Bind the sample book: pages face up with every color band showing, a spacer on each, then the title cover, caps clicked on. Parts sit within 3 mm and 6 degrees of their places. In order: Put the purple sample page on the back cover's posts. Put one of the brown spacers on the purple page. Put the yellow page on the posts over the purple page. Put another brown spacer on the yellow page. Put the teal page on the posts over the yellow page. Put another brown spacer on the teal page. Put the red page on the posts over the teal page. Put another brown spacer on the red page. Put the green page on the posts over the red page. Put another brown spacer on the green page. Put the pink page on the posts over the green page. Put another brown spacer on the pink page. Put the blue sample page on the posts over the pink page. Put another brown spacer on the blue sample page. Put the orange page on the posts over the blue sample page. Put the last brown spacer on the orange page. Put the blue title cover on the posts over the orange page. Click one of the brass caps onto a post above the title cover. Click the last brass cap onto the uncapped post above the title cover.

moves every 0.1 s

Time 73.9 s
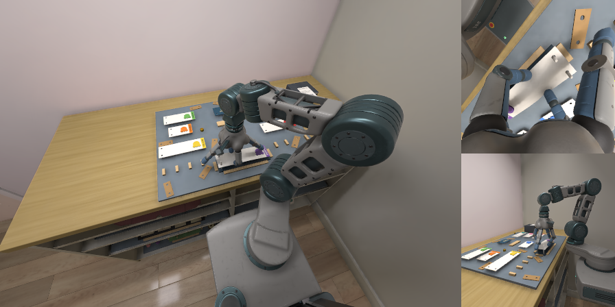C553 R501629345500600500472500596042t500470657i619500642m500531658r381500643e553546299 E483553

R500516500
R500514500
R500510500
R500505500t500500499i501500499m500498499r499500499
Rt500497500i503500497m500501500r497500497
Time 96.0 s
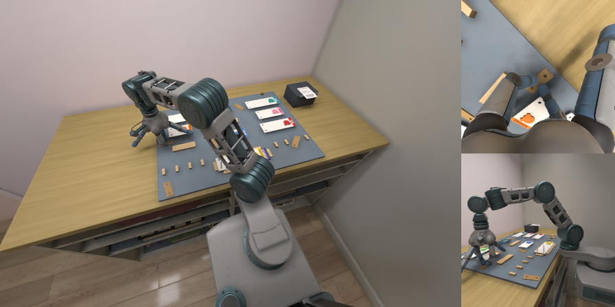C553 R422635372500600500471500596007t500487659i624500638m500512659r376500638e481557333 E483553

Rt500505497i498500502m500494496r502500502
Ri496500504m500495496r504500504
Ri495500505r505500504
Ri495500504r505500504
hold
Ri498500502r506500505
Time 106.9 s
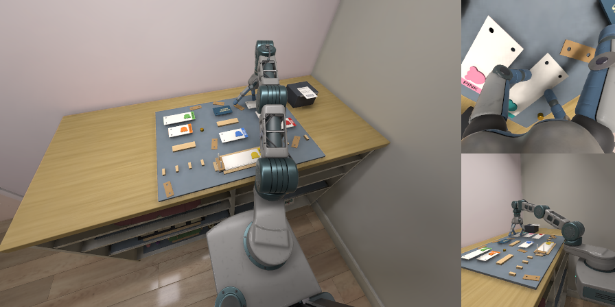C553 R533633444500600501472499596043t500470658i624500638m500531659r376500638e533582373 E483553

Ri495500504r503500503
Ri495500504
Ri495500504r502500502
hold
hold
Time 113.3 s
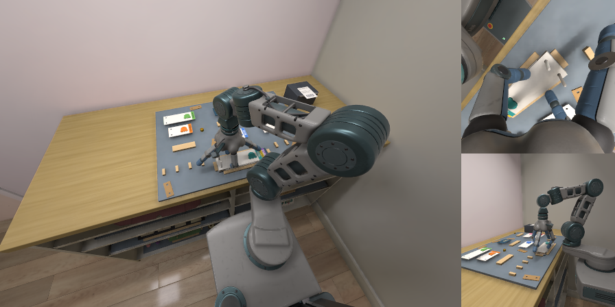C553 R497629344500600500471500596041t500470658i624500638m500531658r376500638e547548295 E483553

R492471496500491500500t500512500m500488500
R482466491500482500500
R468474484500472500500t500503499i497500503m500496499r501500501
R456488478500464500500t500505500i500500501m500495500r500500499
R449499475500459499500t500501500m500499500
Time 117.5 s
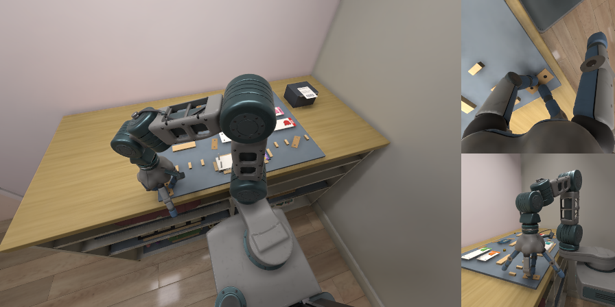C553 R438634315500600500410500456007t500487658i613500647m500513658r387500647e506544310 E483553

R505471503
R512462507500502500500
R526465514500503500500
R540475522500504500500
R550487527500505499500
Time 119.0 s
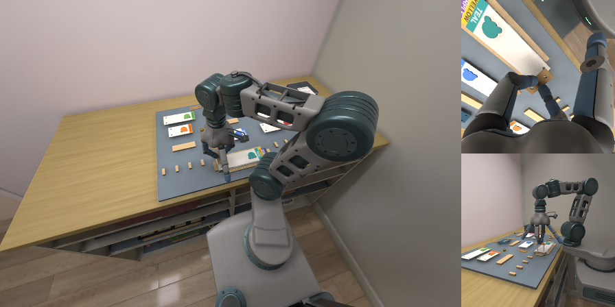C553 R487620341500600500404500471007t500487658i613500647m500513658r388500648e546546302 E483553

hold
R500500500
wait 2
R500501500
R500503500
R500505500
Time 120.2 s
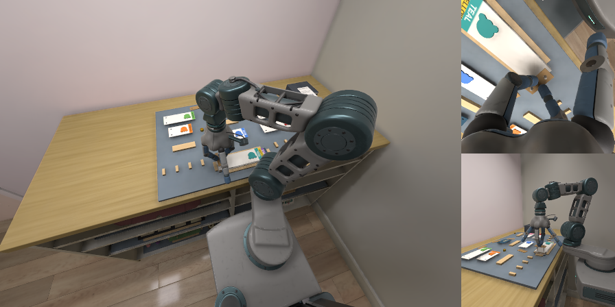C553 R487624341500600500404500471007t500487658i613500647m500513658r388500648e546546302 E483553

R501505500
R500505500
R500506500
R500506500
R500505500
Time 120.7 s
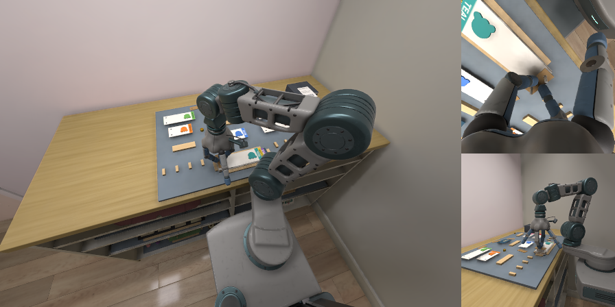C553 R487627341500600500404500471007t500487658i613500647m500513658r388500648e546546303 E483553

R500505500
R500506500
R500506500
R500505500
R500505500
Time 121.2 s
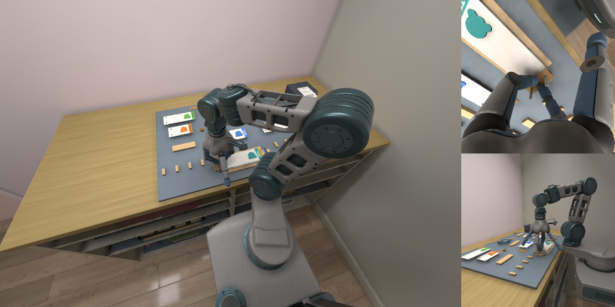C553 R487629341500600500404500471007t500487658i613500647m500513658r388500648e545546303 E483553

R500504500t500503498i502500498m500495497r499500499
Rt500500499i506500495m500498499r495500496
Rt500497499i510500492m500502499r490500492
R500500500t500497500i510500492m500503500r489500491
Rt500497500m500504500
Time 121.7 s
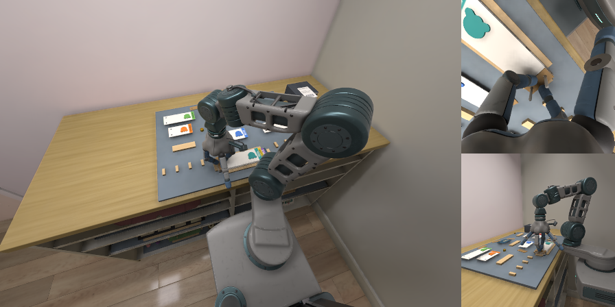C553 R487631341500600500404500471011t500485657i622500640m500515657r379500640e545546303 E483553

Rm500502500
Rm500501500
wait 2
R500493500t500487500m500513500
R501484501t500481500m500519500
R504476503
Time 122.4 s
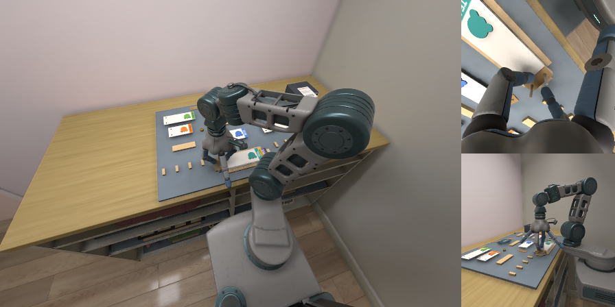C553 R487629341500600500404500471025t500478657i624500638m500521657r376500638e545546303 E483553

R508473507500501500500
R519478517500505500500
R531486529500511500500
R540493537500522500500e502496496
R543498539500532500500
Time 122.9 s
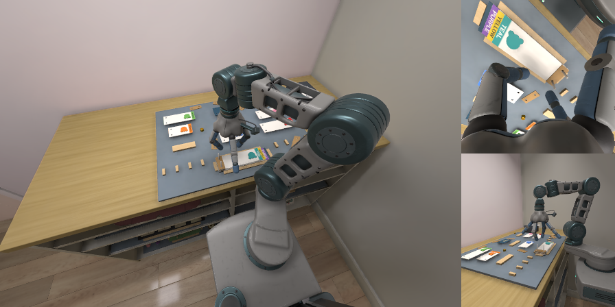C553 R499618353500600500401500488052t500465657i624500638m500535657r376500638e547546300 E483553

R544500540501537500500
R544501540501538499500
R544501540500539499500
R544500541500539499500
R545500541501539499500
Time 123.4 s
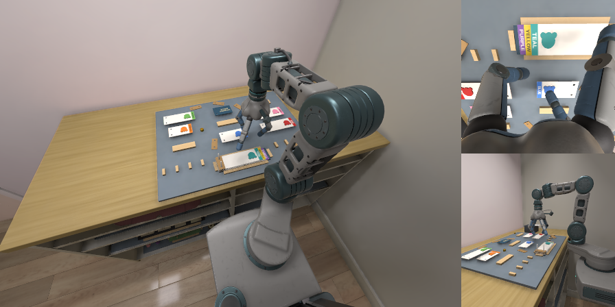C553 R523618374500600499416500554052t500465657i624500638m500535657r376500638e544544306 E483553

R544501541501538499500
R544503541501538500500
R542506540501537499500
R536515534501528499500
R527524526501517499500
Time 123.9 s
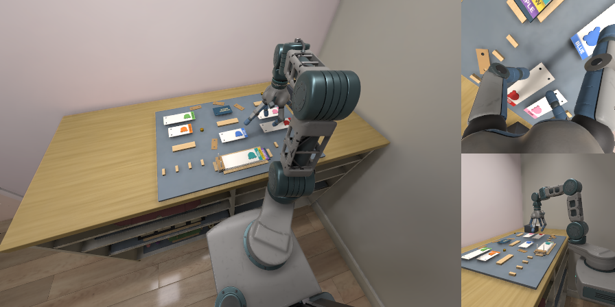C553 R543619393500600499461501592052t500465657i624500638m500535657r376500638e544545323 E483553

R516524516501508499500
R506519507
R500511501
R499504500501500500500
hold
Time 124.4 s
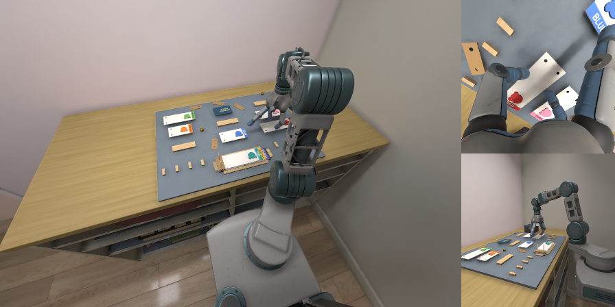C553 R550629398500600500472500596052t500465657i624500638m500535657r376500638e546546329 E483553

hold
hold
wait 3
R500505500
R500509500
R500511500
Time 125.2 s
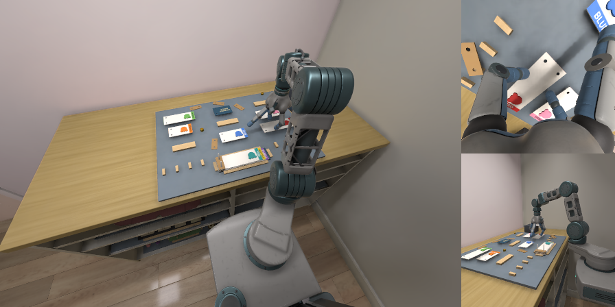C553 R549631398500600500472500596052t500465657i624500638m500535657r376500638e546546329 E483553

R500510500
hold
R500502500
hold
Rt500504500m500495500
hold
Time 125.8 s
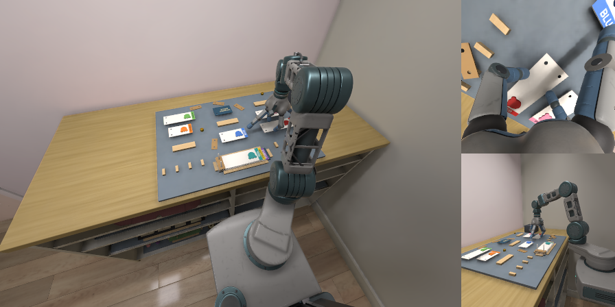C553 R549633398500600500472500596050t500465657i624500638m500535657r376500638e546547330 E483553

Rt500504500
Rt500504500m500495500
Rt500504500m500495500
Rt500501500m500497499r501500500
Rt500501499i498500502r503500503
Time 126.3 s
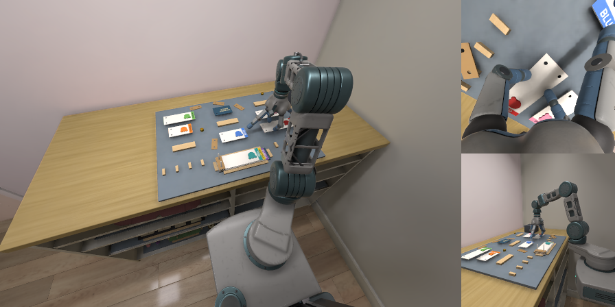C553 R549633398500600500472500596043t500469658i624500638m500531658r376500638e546547330 E483553

Ri497500503r505500505
Rr504500503
Ri497500502r504500503
Rr501500500
R500499500
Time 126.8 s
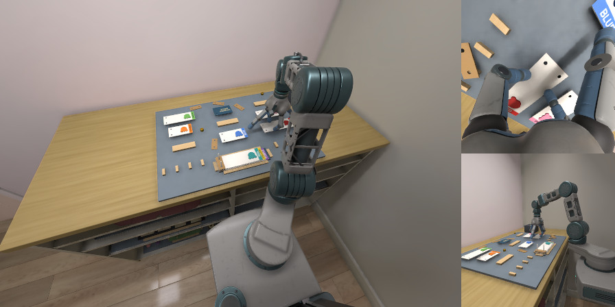C553 R549633398500600500472500596043t500469657i620500642m500530657r382500643e546547330 E483553

R499493499i496500503r502500502
R496488497
R488486487
R477487477
R467488466r498500498e494493466
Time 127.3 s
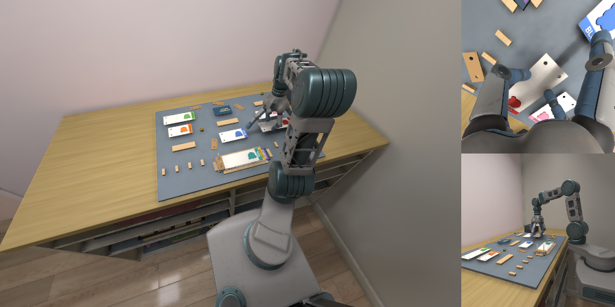C553 R546629395500600500472500596043t500469657i616500644m500530657r383500644e544545323 E483553

R460490460
R457491456
R455491455r502500501
R456491455
R456492455
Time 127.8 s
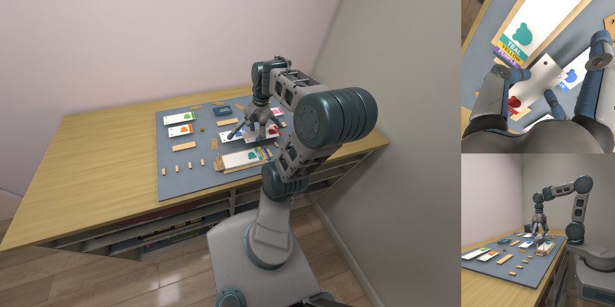C553 R522623371501600501472499596043t500469657i616500644m500530657r383500644e541544302 E483553

R456492455
R456492455
R460494458
R465496464
R474499474
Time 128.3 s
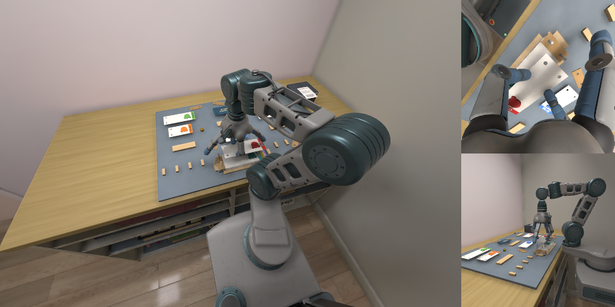C553 R501620349501600501472499596043t500469657i616500644m500530657r384500645e545549291 E483553

R483502484499501500500
R492502492
hold
R500500500
hold
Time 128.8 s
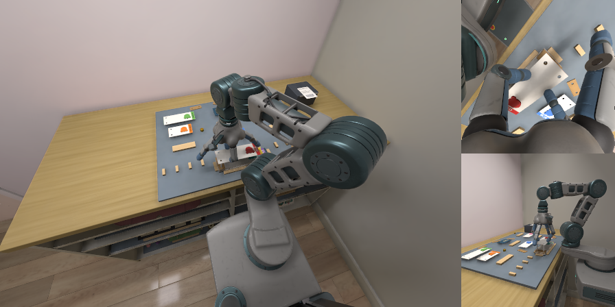C553 R496620344501600500473500596043t500469657i616500644m500530657r384500645e544550291 E483553

hold
hold
R500502500
R500504500
R500505500
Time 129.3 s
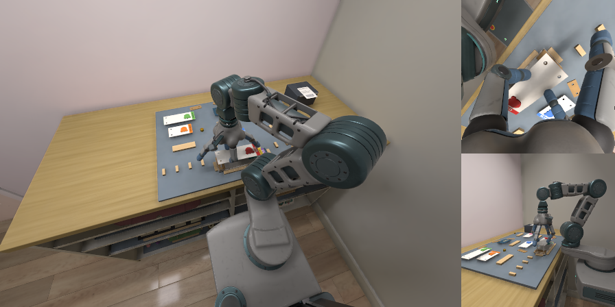C553 R497622344501600500473500596043t500469657i616500644m500530657r384500645e544550291 E483553

R500504500
R500503500
hold
hold
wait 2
R500504500
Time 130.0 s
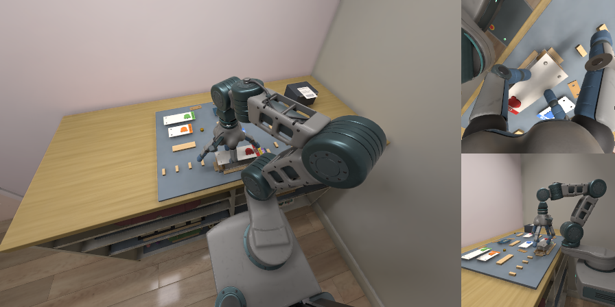C553 R496623344500600500473500596043t500469657i616500644m500530657r384500645e544550291 E483553

R500508500
R500512500
R500514500500499501500
R501514500
R501510500
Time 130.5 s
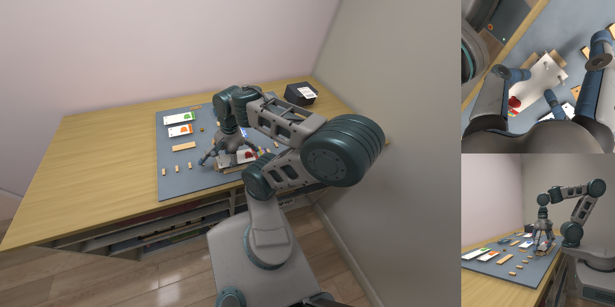C553 R497629344500600500472500596043t500469657i616500644m500530657r384500645e544550291 E483553

R500506500t500500499i502500499m500499499r498500499
Rt500498500i505500496m500502500r495500496
Rt500497500i507500494m500504500r493500494
Rt500497501i506500495r494500494
Rm500503500
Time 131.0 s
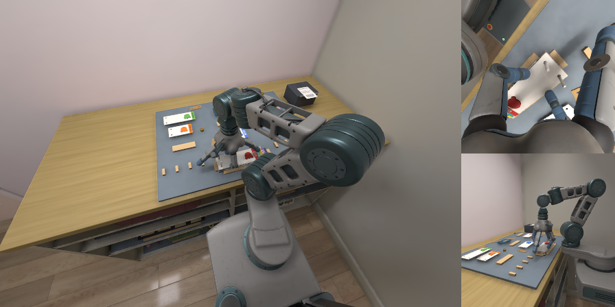C553 R497630344500600500472500596049t500466657i623500639m500534657r378500639e543550292 E483553

Rr498500498
Rm500501500r500500501
Rr501500502
Rr499500500
hold
Rr499500499
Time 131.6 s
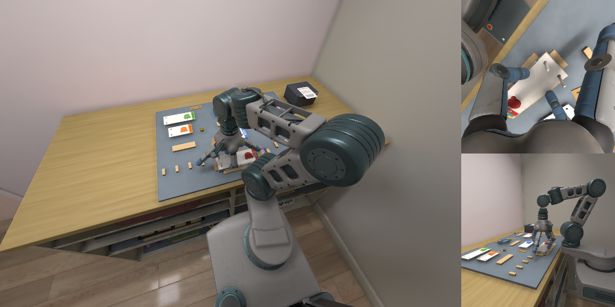C553 R497630344500600500472500596051t500465658i624500638m500535657r376500638e543550292 E483553

R500496501t500512500m500488500
R501490503
R502488513500499500500t500513500m500488500
R504491528500496500500t500503500
R505496543500487500500t500503499i499500501m500497499r503500502
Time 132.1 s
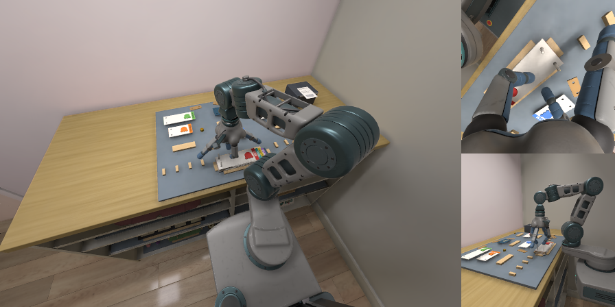C553 R498626353500600500467500595025t500478658i624500638m500522657r376500638e541548294 E483553

R507499553500475500500t500505500i500500499m500496500r500500499
R508501558501465500500t500502499i500500499m500498499r499500500
R508503559501460500500t500502499i498500502m500497499r501500502
R508503558501459500500t500501500i501500500m500499500r499500500
R508503558501459500500t500503500i499500501m500498500r503500503
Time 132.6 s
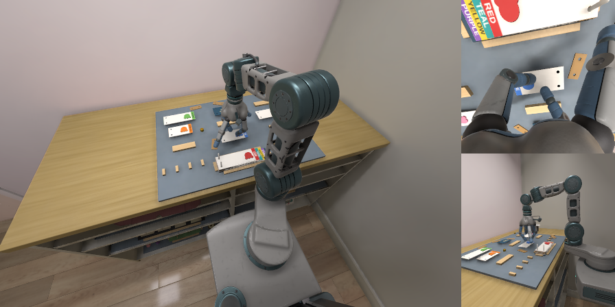C553 R502627382500600499416500555019t500481657i623500639m500519657r377500639e532544317 E483553

R508503558502459500500i496500504
R508503559502459500500t500501500i501500499m500498500r499500499
R508503558501458500500t500501499i499500500m500498499r499500499
R508503558501458500500t500500501i503500497m500499501r497500498
R507503558501459500500t500501500i499500500m500499500r500500499
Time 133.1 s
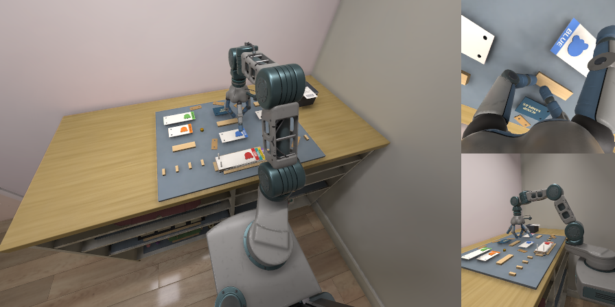C553 R506628413500600499401500483014t500484657i623500639m500517657r377500639e527552343 E483553

R507502558501459500500t500501500i497500502m500499500r502500502
R506503554501462501500t500499500i501500499m500500501r499500499
R505504548502466501500t500499500i502500499
R504505538502474500500i503500498e495543535
R502506528501484500500e493541527
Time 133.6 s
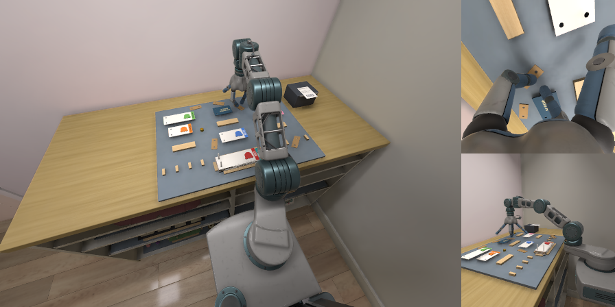C553 R510630437500600499428500431015t500483657i624500638m500517658r376500638e524572366 E483553

R501505517501492500500e494527517
R499502507e498511507
hold
hold
hold
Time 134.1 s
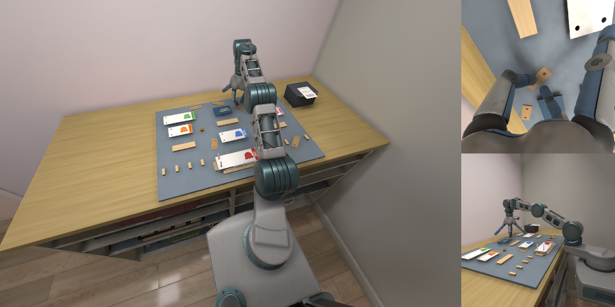C553 R510631440500600500431500428015t500483657i624500638m500517658r376500638e523579370 E483553

hold
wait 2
R499504500
R499509500e498495498
R500511500e497493498
R499509500e497494497
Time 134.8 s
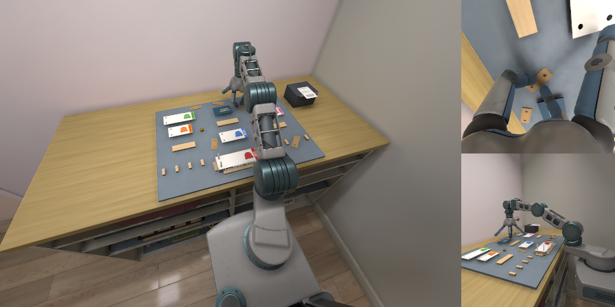C553 R510634440500600500431500428015t500483657i624500638m500517658r376500638e522578370 E483553

R500505500e498496499
Re499498500
hold
Rt500504500m500494499
hold
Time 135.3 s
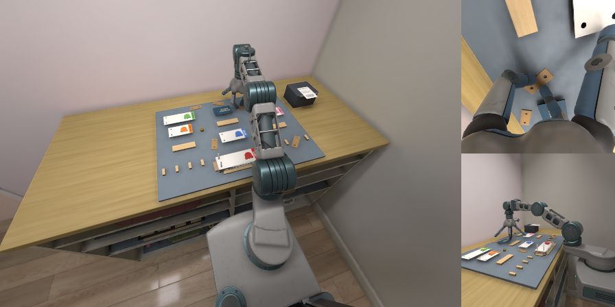C553 R510636440500600500431500428014t500484657i624500638m500516658r376500638e522577369 E483553

Rt500504500m500494499
Rt500504500m500495500
Rt500502499m500497498r501500501
R500501500t500503498i497500503m500495497r503500503
Ri496500504r505500504
Ri495500504r505500504
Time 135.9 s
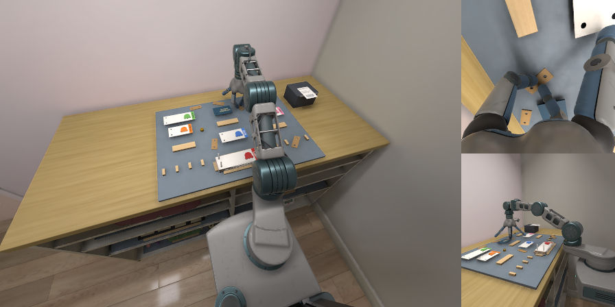C553 R510636440500600500431500428007t500486657i622500640m500513658r378500640e522577369 E483553

Ri496500503r504500504
Ri497500503r507500505
Ri494500504r507500505
Ri494500504r504500503
R500497499i497500503r503500502
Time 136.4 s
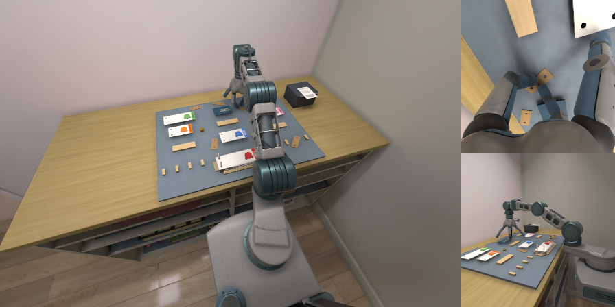C553 R510636440500600500431500428007t500486657i614500646m500513658r387500647e522577369 E483553

R500492499i497500502
R499489496500501500500
R498489490i499500500
R497491484i499500500
R496492480500501500500e509480482
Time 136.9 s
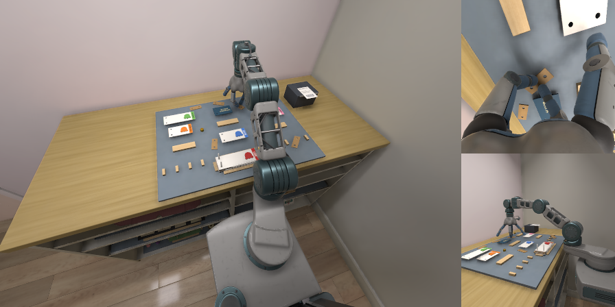C553 R509631436500600500430500429007t500486657i612500647m500513658r388500648e522571366 E483553

R494494476500502500500
R494495473499503500500
R492494469499504500500
R491494465500505500500
R491494459500506500500
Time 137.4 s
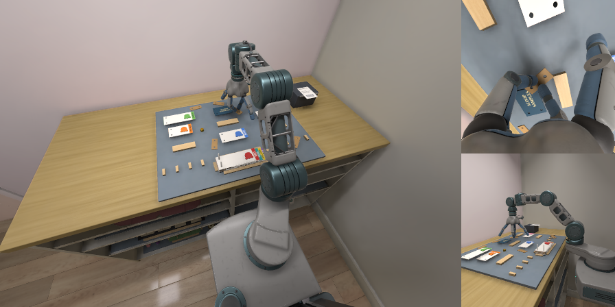C553 R505629421500600500426500433007t500486657i611500648m500513658r388500648e526559352 E483553

R490493453500507501500
R488493448499508501500
R487492443499509500500
R486492440499509500500
R485492439499510500500
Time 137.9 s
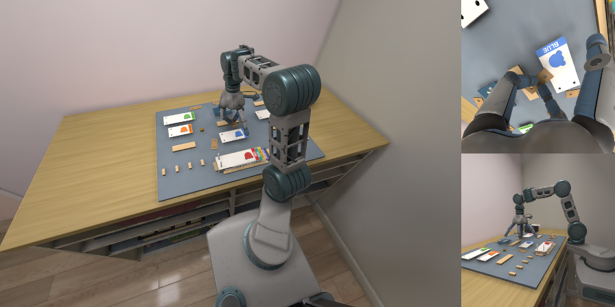C553 R499625393500600501416500445007t500486657i611500648m500513658r388500648e532547329 E483553

R486492439499510500500
R485491439498509500500
R485491438498509500500
R485491438498509500500
R486493442499509500500
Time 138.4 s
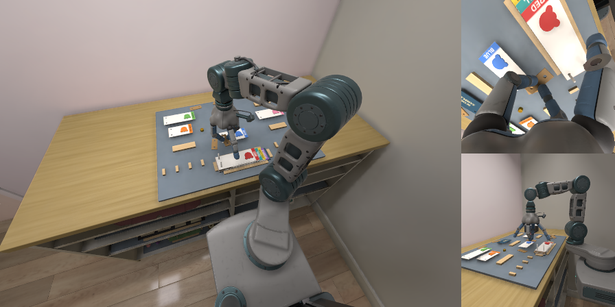C553 R491620361500600501408500461007t500486657i611500648m500513658r388500648e541543309 E483553

R487495447499508500500
R490497458498506500500
R493500472498504500500
R495502485
R498502493499501500500
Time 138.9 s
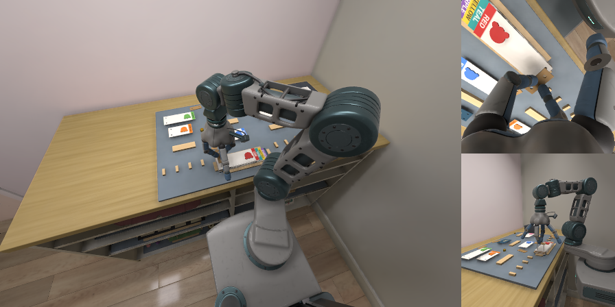C553 R487620342500600501404500470007t500486657i611500648m500513658r388500648e548546304 E483553

R499500498
hold
hold
hold
hold
R500501500
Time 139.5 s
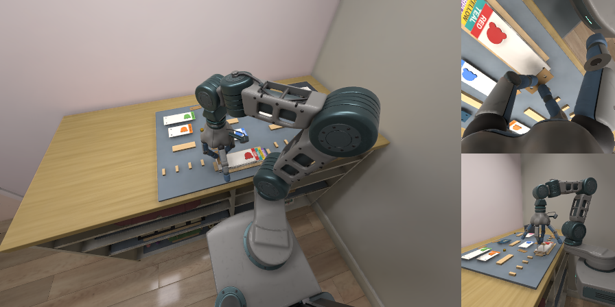C553 R487620341499600500404500471007t500486657i611500648m500513658r388500648e548546304 E483553

R500504500
R500505500
R500505500
R500506500
R500506500
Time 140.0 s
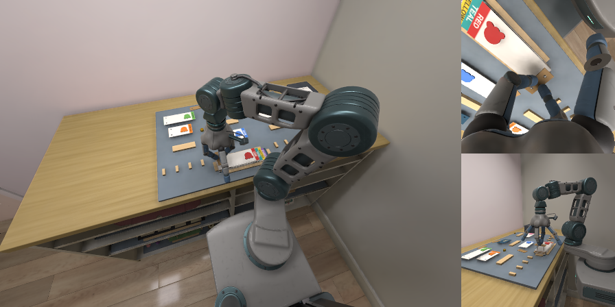C553 R487622341500600500404500471007t500486657i611500648m500513658r388500648e548545304 E483553

R500505500
R500505500
R500506500
R500506500
R500505500
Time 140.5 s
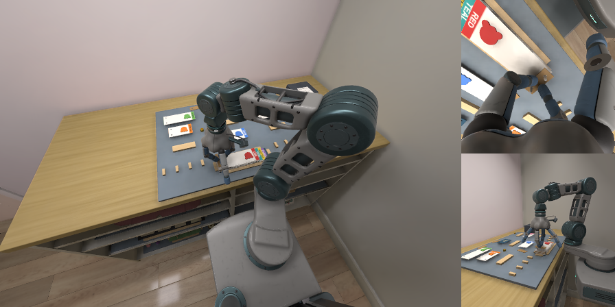C553 R487625341500600500404500471007t500486657i611500648m500513658r388500648e547545304 E483553

R500505500
R500505500
R500506500
R500506500
R500506500
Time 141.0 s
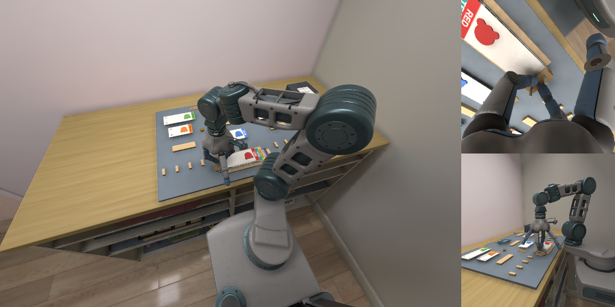C553 R487628341500600500404500471007t500486657i611500648m500513658r388500648e546545305 E483553

R501504500t500502499i501500500m500496498r499500500
Rt500500499i505500497m500499499r494500496
R500500500t500498500i511500492m500503500r490500492
Rt500498500i511500492m500504500
Ri509500493r493500494
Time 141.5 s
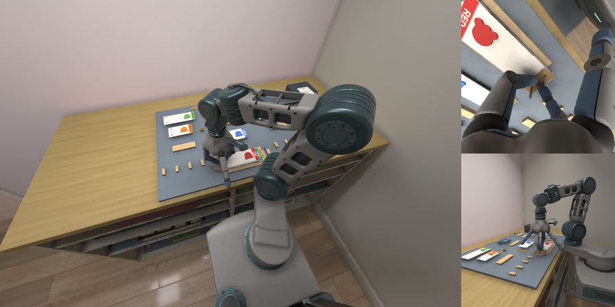C553 R487629341499600500404500471010t500485657i620500642m500514657r380500642e546545305 E483553

Rt500499500r496500496
hold
hold
R500492500t500488500m500512500r499500499
R500484500t500481500m500519500
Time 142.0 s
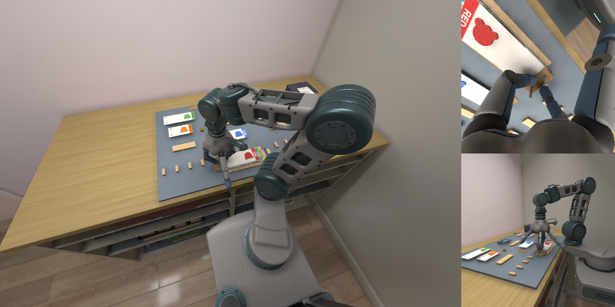C553 R487628341499600500404500471017t500482657i624500638m500518657r377500638e547545304 E483553

R500477501
R498476502
R492483510500502499500
R483492520500505499500
R473500532499513500500
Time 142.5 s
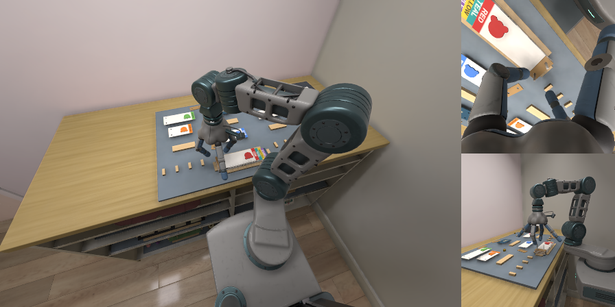C553 R483619346500600500403500474051t500465657i624500638m500535657r376500638e543545306 E483553

R466504541500522501500
R462506547500529501500
R459506549501533500500
R459507550501535500500
R458507549501535501500
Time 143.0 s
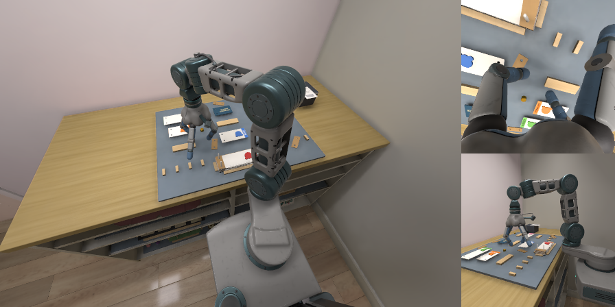C553 R464621369500600499403500525051t500465657i624500638m500535657r376500638e516545322 E483553

R459507549501534502500
R459507550502534501500
R459506549502534501500
R459506547502533501500
R464506542502529501500
